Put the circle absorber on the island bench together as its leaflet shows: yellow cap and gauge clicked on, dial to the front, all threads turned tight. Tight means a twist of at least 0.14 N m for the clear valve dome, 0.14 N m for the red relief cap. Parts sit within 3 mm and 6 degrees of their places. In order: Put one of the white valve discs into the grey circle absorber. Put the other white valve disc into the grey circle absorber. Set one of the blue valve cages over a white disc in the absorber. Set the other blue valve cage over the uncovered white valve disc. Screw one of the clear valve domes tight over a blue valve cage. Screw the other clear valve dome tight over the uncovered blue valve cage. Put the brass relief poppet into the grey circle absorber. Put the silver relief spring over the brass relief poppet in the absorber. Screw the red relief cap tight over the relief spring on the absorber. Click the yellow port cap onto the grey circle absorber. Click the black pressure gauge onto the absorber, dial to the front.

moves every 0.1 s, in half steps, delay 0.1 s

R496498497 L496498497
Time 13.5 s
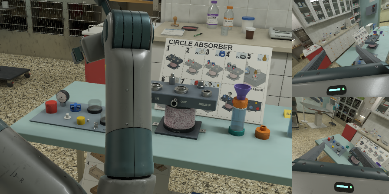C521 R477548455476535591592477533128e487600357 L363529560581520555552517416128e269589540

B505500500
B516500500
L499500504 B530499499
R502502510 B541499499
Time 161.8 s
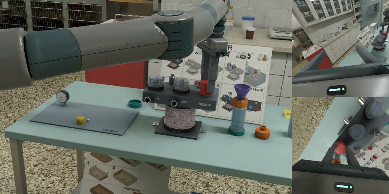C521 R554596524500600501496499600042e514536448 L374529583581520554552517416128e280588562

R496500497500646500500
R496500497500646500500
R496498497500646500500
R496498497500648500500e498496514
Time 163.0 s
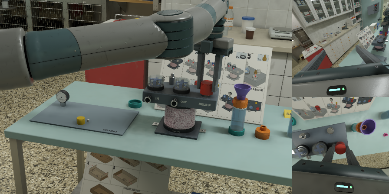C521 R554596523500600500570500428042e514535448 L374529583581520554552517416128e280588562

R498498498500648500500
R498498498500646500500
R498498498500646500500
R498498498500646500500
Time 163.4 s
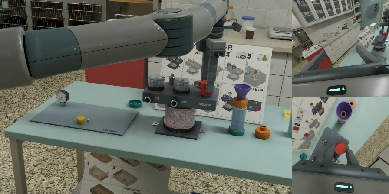C521 R554596524500600500496500400042e514535448 L374529583581520554552517416128e280588562

R498498498500646500500
R498498498500648500500
R498498498500648500500
R498498498500646500500e497496508
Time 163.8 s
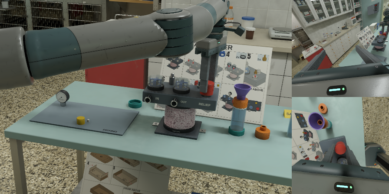C521 R554596524500600500425500433042e514535448 L374529583581520554552517416128e280588562

R498498498500634500500
R498498498500614500500
R499498496500578500500
hold
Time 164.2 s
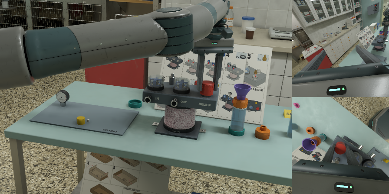C521 R554596524499600500400499498042e514534448 L374529583581520554552517416128e280588562

R499496496500518500500
hold
hold
hold
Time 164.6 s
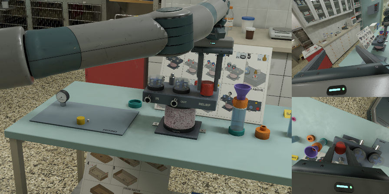C521 R554596524499600500401499511042e514534448 L374529583581520554552517416128e280588562

R498496498500500500511
hold
R496498497
hold
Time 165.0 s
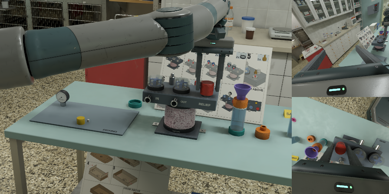C521 R554596523499600500401499511053e514534448 L374529582581520554552517416128e280588562

R496498499500492500500
R496496499500454500500
R496496497500410500500
R496498497500376498500
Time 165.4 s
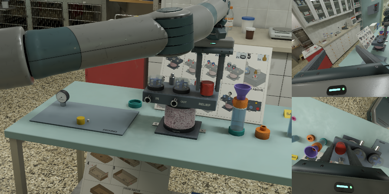C521 R554596523499600500400499499053e514534448 L374529583581520554552517416128e280588562

R498498498500360498500
R498498498500354500500
R498496500500352500500
R496496499500352500500e496498510
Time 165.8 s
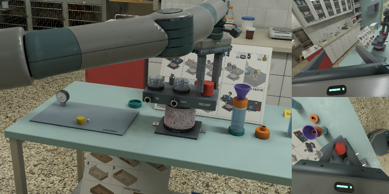C521 R554596523500600500428499431053e514535448 L374529583581520554552517416128e280588562

R496498499500352500500
R496496497500352500500
R498498498502352500500
R498498498502352500500
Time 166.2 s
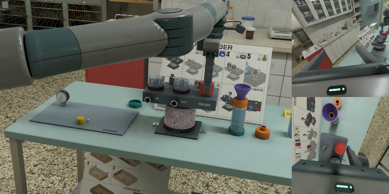C521 R554596523500600499490499400053e514535448 L374529583581520554552517416128e280588562

R498498498500352500500
R498496500500352500500
R498496500500352500500
R498496500500352500500
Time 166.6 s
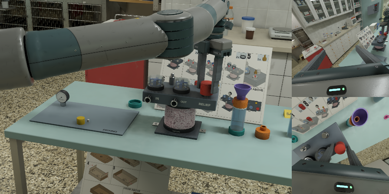C521 R554596523500600499573500432053e514535448 L374529583581520554552517416128e280588562

R496498497500352500500
R496498497500350500500e497498504
R496498497500350500500
R498496498500352500500
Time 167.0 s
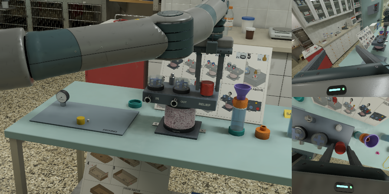C521 R554596523500600500600500496053e514536448 L374529583581520554552517416128e280588562

R498496500500352500500
R498496500500352500500
R496498499500354500500
R496498497500366500500
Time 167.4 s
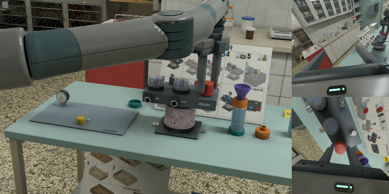C521 R554596523501600500571500570053e514536448 L374529583581520554552517416128e280588562

R496498497500384500500
R498498498500420500500
hold
hold
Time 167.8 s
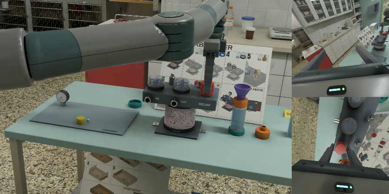C521 R554596523500600500509499600053e514536447 L374529583581520554552517416128e280588562

R496496497500494500482
R496496497
hold
hold
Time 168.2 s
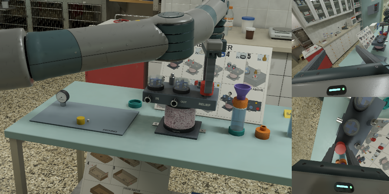C521 R554597524500600500505500600042e514536447 L374529583581520554552517416128e280588562

R496496497500508500500
R496496497500546500492
R496496497500590500500
R496496497500624500500e496496510
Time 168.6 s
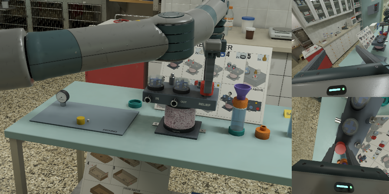C521 R554597524500600500524500597042e514537447 L374529583581520554552517416128e280588562

R496496497500640500500
R496496497500646500500
R496496497500648500500
R496496497500648500500
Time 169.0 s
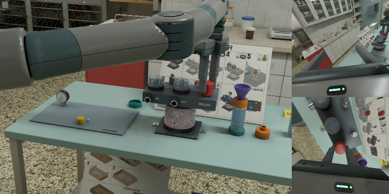C521 R554597523500600500580500561042e514536447 L374529583581520554552517416128e280588562

R498496498500648500500
R498496498500648500500e496494514
R498496498500648500500
R498496498500648500500
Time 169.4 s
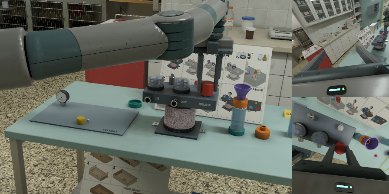C521 R554597523500600500597500474042e514535448 L374529583581520554552517416128e280588562

R498496498500648500500
R498496498500650500500
R498496498500650500500
R498496498500650500500
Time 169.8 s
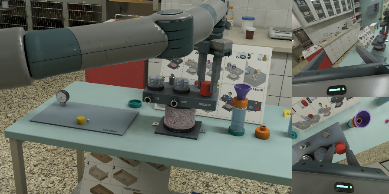C521 R554597523500600500547500412042e514535448 L374529583581520554552517416128e280588562

R498496498500648500500
R498496498500648500500e496494510
R498496498500648500500
R498496498500648500500
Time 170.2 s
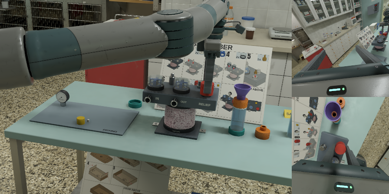C521 R554597524500600500468500405042e514535448 L374529583581520554552517416128e280588562

R498496498500650500500
R498496498500650500500
R498496498500646500500
R499496496500634500500
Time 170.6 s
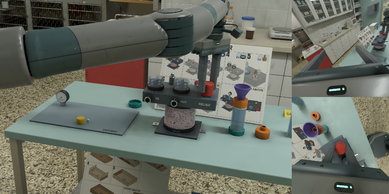C521 R554597524500600500409500458042e514534448 L374529583581520554552517416128e280588562

R499496496500616500500
R499496496500580500500
R499496496500546500500
hold
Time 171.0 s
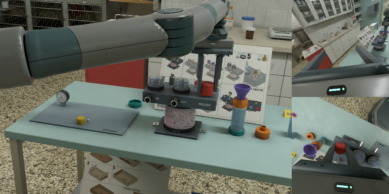C521 R554597524500600500400500508042e514535447 L374529583581520554552517416128e280588562

hold
hold
hold
R496496497500498500511
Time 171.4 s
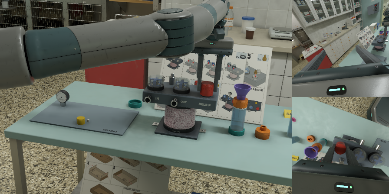C521 R554597524500600500401500512042e514535447 L374529583581520554552517416128e280588562

hold
R496496497
hold
R498498500500492500500
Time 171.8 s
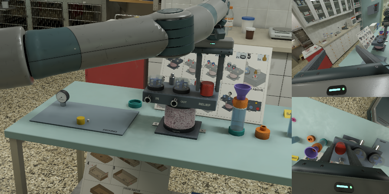C521 R554597523500600501401500511053e514534447 L374529582581520554552517416128e280588562

R498498500500454500500
R496498497500412500500
R496498497500376500500e496498512
R496496497500360500500
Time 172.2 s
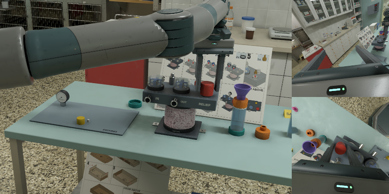C521 R554597523499600500403499474053e514535448 L374529583581520554552517416128e280588562

R498496500500354500500
R498496500500352500500
R498498500500352500500
R496498497500352500500
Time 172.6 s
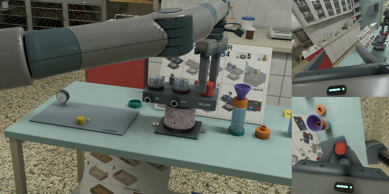C521 R554597523499600499452499412053e514535448 L374529583581520554552517416128e280588562

R496498497502352500500
R496496497502350500500
R498496498502350500500
R498496498500350498500
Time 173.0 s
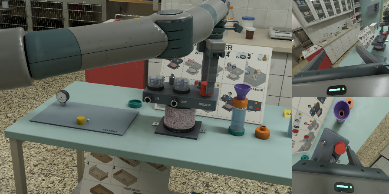C521 R554597523499600500531500405053e514536448 L374529583581520554552517416128e280588562

R498498500500352498500e498498510
R498498500500352500500
R498496500500352500500
R498496498500352500500
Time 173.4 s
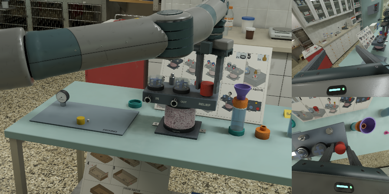C521 R554597523500600499591500458053e514535448 L374529583581520554552517416128e280588562

R496498497500352500500
R496498497500352500500
R496498499500350502500
R498498500500350502500
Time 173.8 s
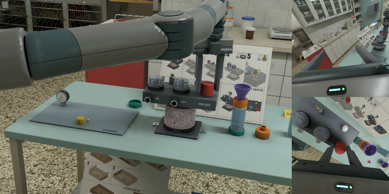C521 R554597523501600500593500537053e514536448 L374529583581520554552517416128e280588562

R498498498500352500500
R498498498500354500500
R496496497500366500500e497500504
R496496497500382500500
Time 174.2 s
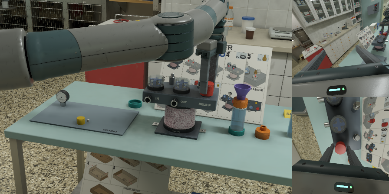C521 R554597523500600500538500592053e514537448 L374529583581520554552517416128e280588562

R496496497500420500500
R498496500500456500500
R498498500
R498498500500494500482
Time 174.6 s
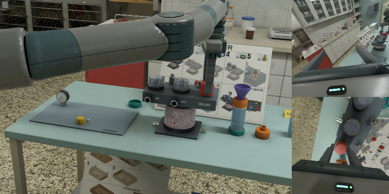C521 R554597523500600500505500600053e514536448 L374529583581520554552517416128e280588562

hold
hold
R496496497
R496496497500508500500
R496496497500546500492
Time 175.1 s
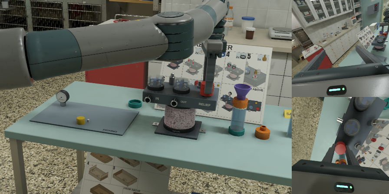C521 R554597524500600500504500600042e514536448 L374529583581520554552517416128e280588562

R496496497500590500500
R496496497500624500500
R496496497500640500500
R496496497500644500500e496494510
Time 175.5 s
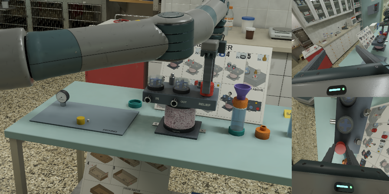C521 R554597523500600500540500592042e514537448 L374529583581520554552517416128e280588562

R496498497500648500500
R496496497500648500500
R496496497500648500500
R498496498500648500500
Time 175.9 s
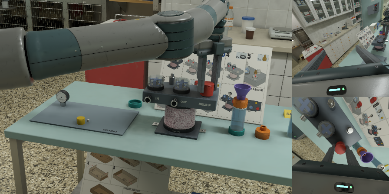C521 R554597523500600500597500525042e514536448 L374529583581520554552517416128e280588562

R498496498500648500500
R498498498498650500500
R498498498498650500500
R498498498498650500500e494496511
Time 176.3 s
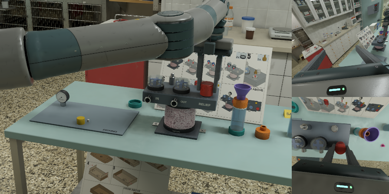C521 R554597523500600500585500447042e514536448 L374529583581520554552517416128e280588562

R498496498498648500500
R498496498498648500500
R498498498498648500500
R498498498498648500500
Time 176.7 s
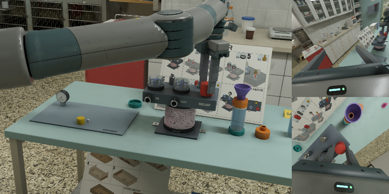C521 R554597524500600500519500402042e514535448 L374529583581520554552517416128e280588562

R498498498500650500500
R498498498500650500500
R499496496500650500500e498496510
R499496496500648500500
